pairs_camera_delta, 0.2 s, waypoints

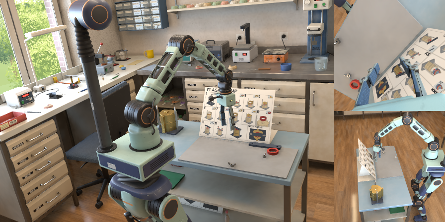R 334 73 1838, 13 93 35, -42 -27 87, 72. Base. Camera 893, -13 -92 -36

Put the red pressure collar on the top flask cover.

position x=+51 y=+23 z=-35 rotation rx=-1.0 ry=-7.6 rz=-2.9
